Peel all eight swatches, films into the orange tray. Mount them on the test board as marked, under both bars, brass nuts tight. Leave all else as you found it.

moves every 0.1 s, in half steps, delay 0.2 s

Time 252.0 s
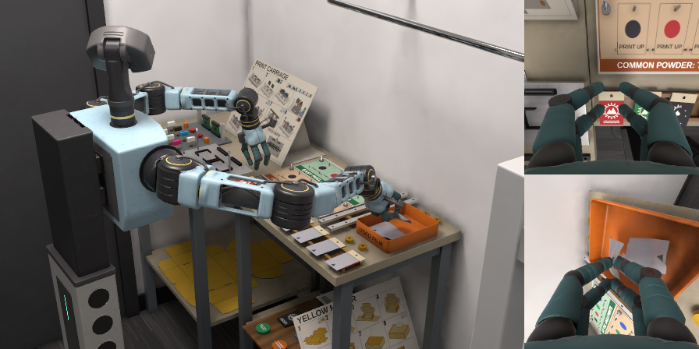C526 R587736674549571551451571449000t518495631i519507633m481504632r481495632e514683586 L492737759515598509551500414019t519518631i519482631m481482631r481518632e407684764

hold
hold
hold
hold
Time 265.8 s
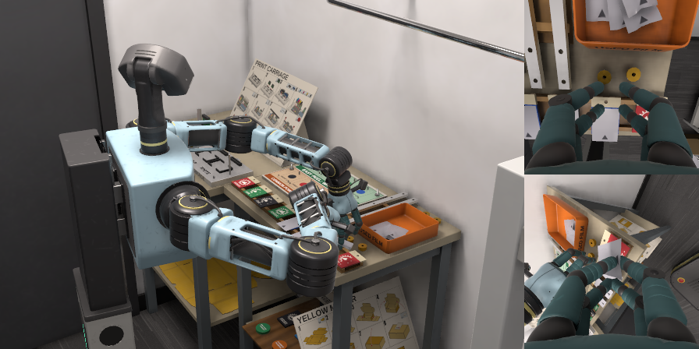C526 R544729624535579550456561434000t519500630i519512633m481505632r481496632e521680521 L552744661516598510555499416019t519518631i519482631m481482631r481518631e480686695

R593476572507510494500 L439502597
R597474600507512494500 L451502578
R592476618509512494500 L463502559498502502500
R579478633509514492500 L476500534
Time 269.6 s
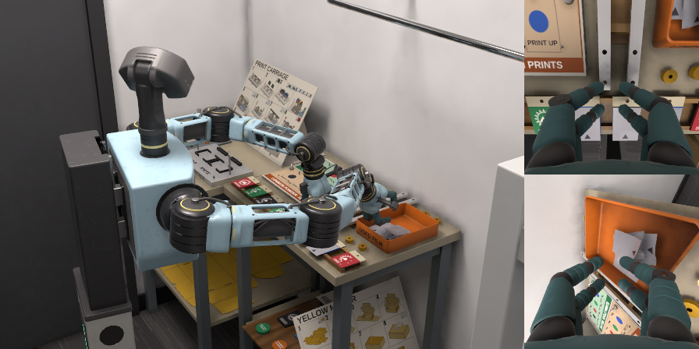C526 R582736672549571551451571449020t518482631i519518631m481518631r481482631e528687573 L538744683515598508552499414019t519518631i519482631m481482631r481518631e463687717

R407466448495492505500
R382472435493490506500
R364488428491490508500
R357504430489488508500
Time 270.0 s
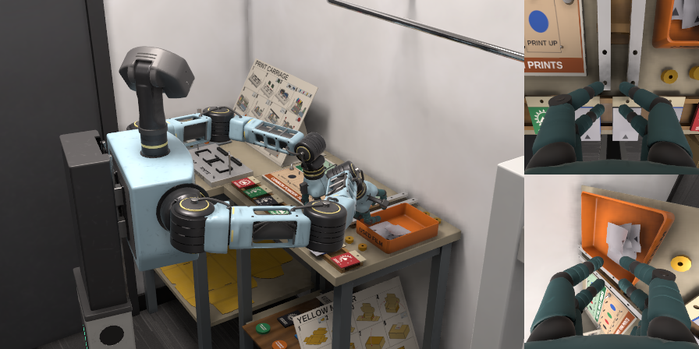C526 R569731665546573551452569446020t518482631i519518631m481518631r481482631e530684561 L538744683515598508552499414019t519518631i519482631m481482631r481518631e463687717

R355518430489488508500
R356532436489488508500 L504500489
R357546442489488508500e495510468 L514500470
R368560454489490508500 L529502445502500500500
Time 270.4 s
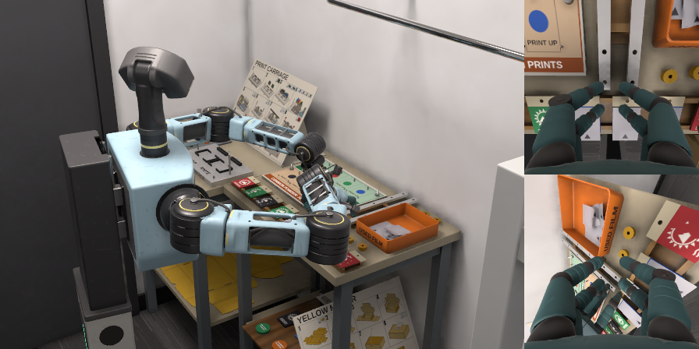C526 R546733654540576551453564440020t518482631i519518631m481518631r481482631e530684550 L538744683515598508552499415019t519518631i519482631m481482631r481518631e463687717

R387570469489490508500 L543502422
R412568482491492508500 L550502410
R437558491 L550502410
R458538496497496505500 L543500422
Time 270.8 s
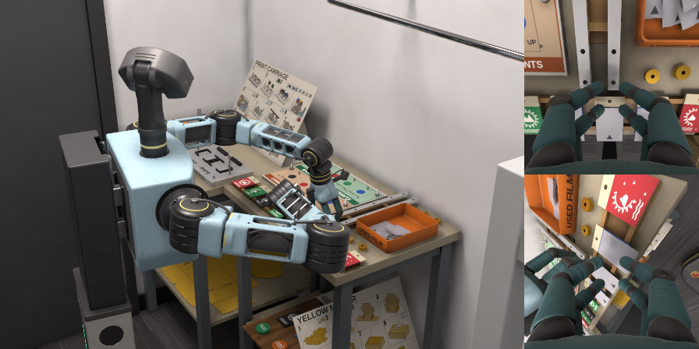C526 R527744647534581548454559434020t518482631i519518631m481518631r481482631e530688548 L545745672515598509552500415019t519518631i519482631m481482631r481518631e471688708

R477522499 L532500438
L520498459500500498500
R496502499 L510498478
L504498491
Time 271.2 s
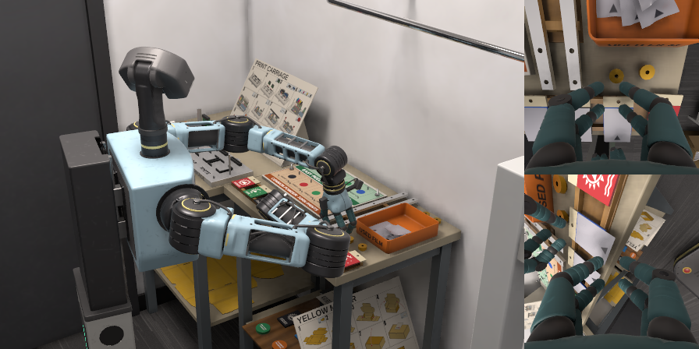C526 R522749647532582548454558432020t518482631i519518631m481518631r481482631e530691550 L551745661515598509552500415019t519518631i519482631m481482631r481518631e478688698

hold
hold
hold
R506504509 L496508501
R512510518 L496516501
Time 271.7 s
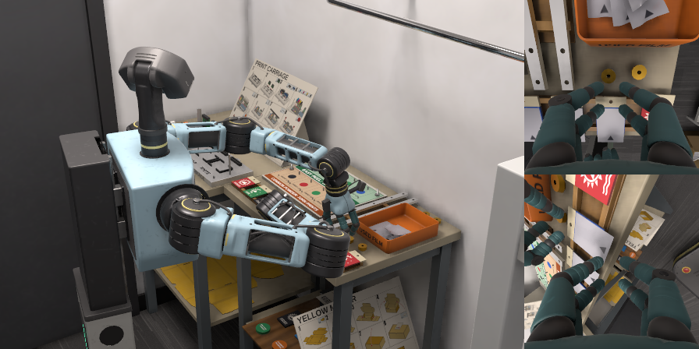C526 R522749647532582548454557432020t518482631i519518631m481518631r481482631e530691550 L552745660515598509552500415019t519518631i519482631m481482631r481518631e479688697

R519512523 L496522501
R519508521 L498524500
R520504516
R517500513
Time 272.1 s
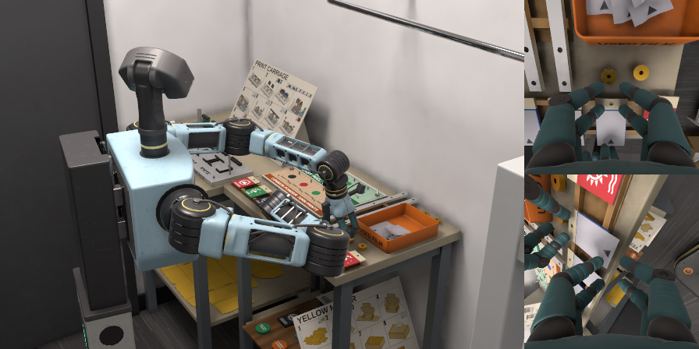C526 R525751650531582548454557432020t518482631i519518631m481518631r481482631e530691552 L552748660515598509552500415019t519518631i519482631m481482631r481518631e479689697

R514500507
Lr500500501
hold
Lm500500501
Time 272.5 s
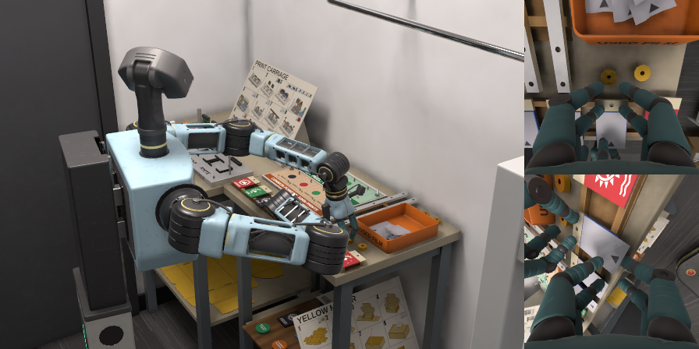C526 R527751652531582548454557432020t518482631i519518631m481518631r481482631e530691553 L552748660515598509552500415019t519518631i519482631m481482631r481518631e479689696

Lr500500501
L498508500
hold
hold
R500500502
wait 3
Rt500505500i500496500m500495500r500505500
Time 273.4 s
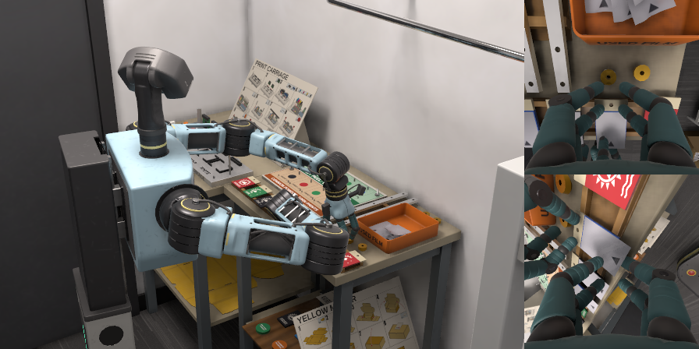C526 R527751652532582548454557432020t518482631i519518631m481518631r481482631e530691553 L552748660515598509552500414019t519518631i519482631m481482631r481518631e479689696

R500498498
R499496496t500505500m500495500r500505500
Rt500505500i500496500m500495500r500505500
R499496496t500505500i500496500m500495500r500505500
R499496496t500505500m500495500r500505500 Lr500501501
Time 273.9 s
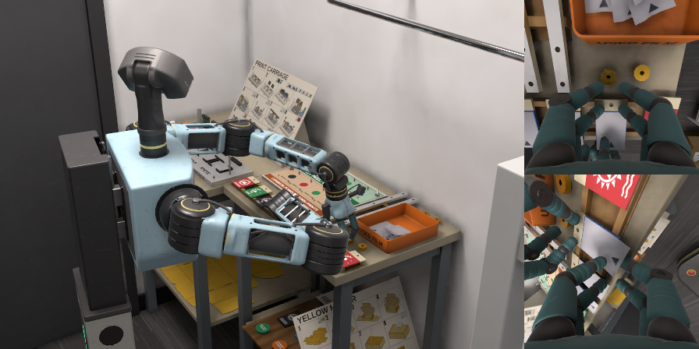C526 R527751652532582548454557432012t518487631i519515631m481513631r481487631e530691553 L552748660515598509552500414019t519518631i519482631m481482631r481518631e479689696

R501496496t500505500i500496500m500495500r500505500
R501496496t500505500i500496501m500495500r500505500
R499496496t500505500m500495500r500505500
R499496496t500506500i500495500m500494500r500505500
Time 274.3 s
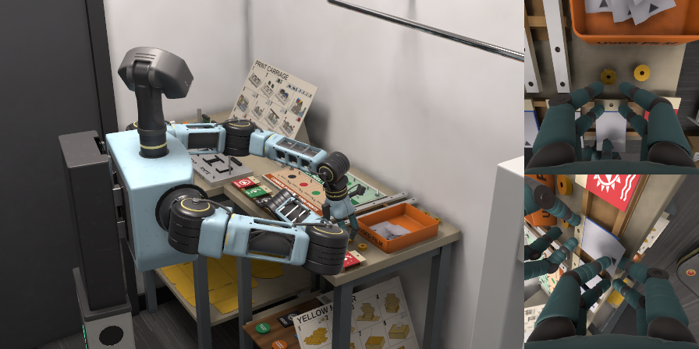C526 R527750651532582548454557432001t518493631i519511631m481507631r481492631e530691552 L552748660515598509552500414019t519518631i519482631m481482631r481518631e479689696

R504488499i500494499m500493499r500506499 Lm500501501
R507482503t500503499i500493499r500507499
R509474504t500505498i500495498m500495498r500505498
R509470504t500516491i500478489m500478488r500522488
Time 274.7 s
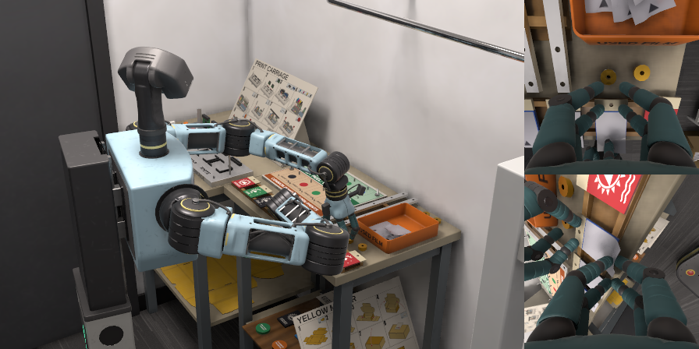C526 R528750651532582548454557432000t518495633i519510633m481506633r481493633e530690552 L552748660515598509552500415019t519518631i519482631m481482631r481518631e479689696

R507462503t500527483i500465476m500464474r500535474 Lr500501500
R504456499t500533476i500457464m500457462r500543463
R499450494r500542463
R495450485500502498500i500458466 L498506500m500500501
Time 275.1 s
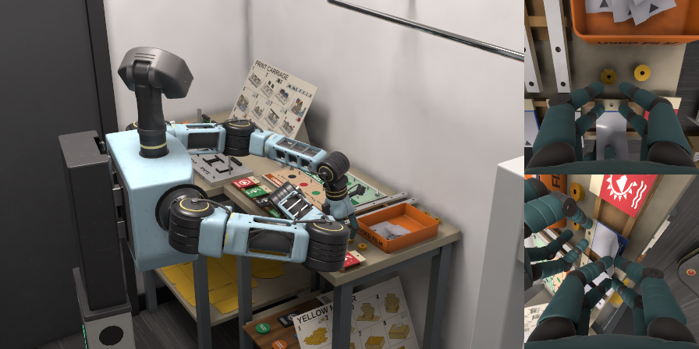C526 R529744651531582548454557432000t518495633i519509632m481505632r481495632e530687551 L552748660515599509552500415019t519518631i519482631m481482631r481518631e479689696

R500442469502504498500i500457465 L496488503
R507438454504506497500t501531478 L492472512m500499500
R525446444505508497500 L477466537m500498500r500499500
R545452450505508497500 L458472564
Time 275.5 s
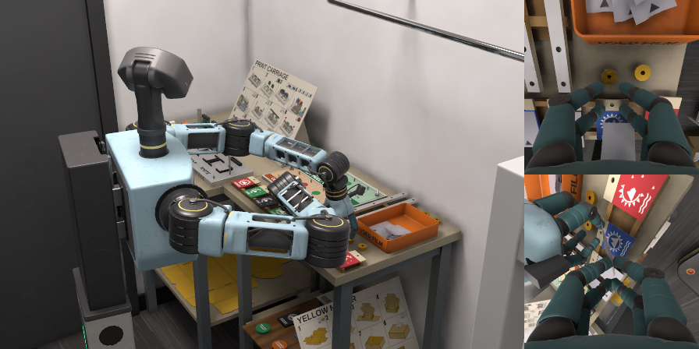C526 R529735648533581548455559433000t517496632i519510632m481504632r481495632e530683547 L552748661515598509552500414019t519518631i519482631m481483632r481519631e479689697

R572462491505510495500 L443484590
R596468537507510494500 L437494601
R616472576509512492500 L440500603500500502500
R628472594509512492500 L444502595
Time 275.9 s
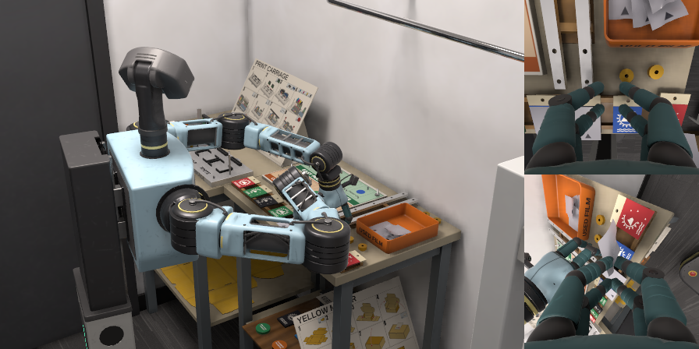C526 R536728642536579549453561436000t518497631i519509632m481504632r481495632e529680540 L547743669516598509552500415019t519518631i519482631m481482632r481518631e473687706

R635474596511512492500 L453500577
R638478592511512492500 L464498554
R634496584510512490500 L478498531
R626518576510510490500
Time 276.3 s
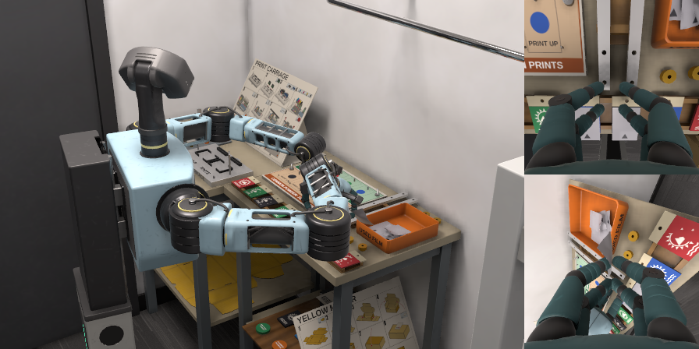C526 R559723658542575550451566443000t519497631i519509632m481504632r481495632e531680556 L537743686516598509552500415019t519518631i519482631m481481632r481518631e460687719

R607548561507508492500
R586566549
R562568534
R539556522
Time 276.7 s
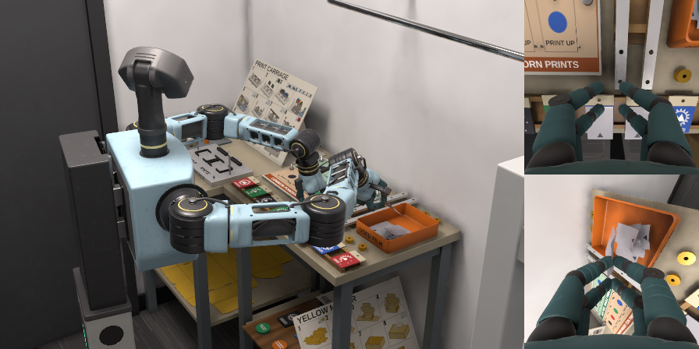C526 R579727671547572551450569448000t518497631i519509632m481504632r481495632e529684572 L535743688515598509552500415019t519518631i519482631m481481632r481518631e459687720

R520536510
hold
hold
hold
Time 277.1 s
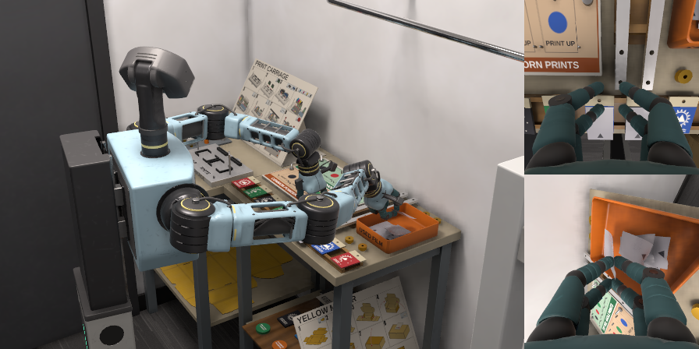C526 R586736675548571551451570449000t518497631i519509632m481504632r481495632e526688578 L535743688515598509552500415019t519518631i519482631m481481632r481518631e459687720

L498500498
hold
hold
hold
R497498496
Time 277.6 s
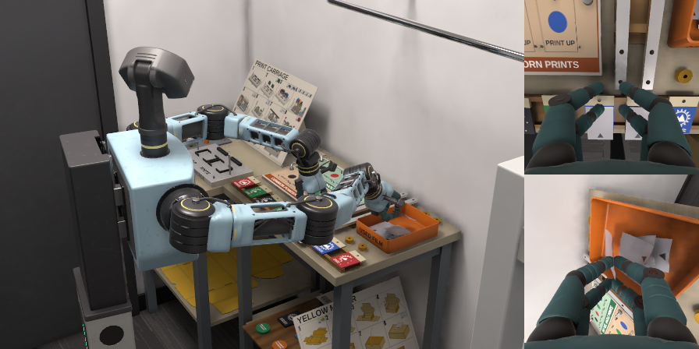C526 R587736675549571551451570449000t518497631i519509632m481504632r481495632e526688578 L535744688515598509552500415019t519518631i519482631m481481632r481518631e459687720

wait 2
R497498496t500530479i500458466m500459463r500541464
R495498497t500521486i500467477m500468475r500531476
Rt500502496i500489493m500492493r500508493
Rt500487500i500507499m500511499r500489499
R497498496t500485500i500510499m500513499r500488499
Rt500485501i500512501r500489501
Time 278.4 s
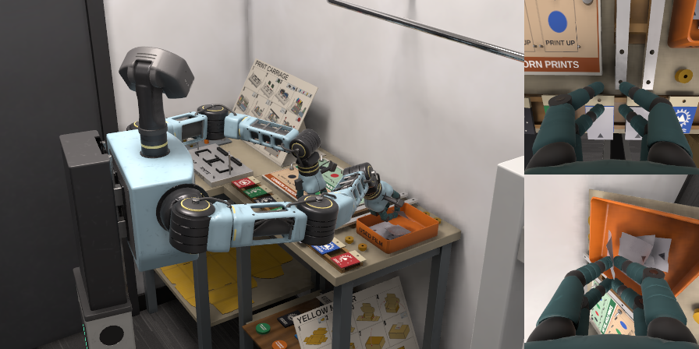C526 R586736675549571551451571449000t518495630i519509631m481505631r481494631e526688578 L535744688515598509552500415019t519518631i519482631m481481632r481518631e459687720

Rt500494500i500506500
Rt500499500i500502500
Rt500502500
hold
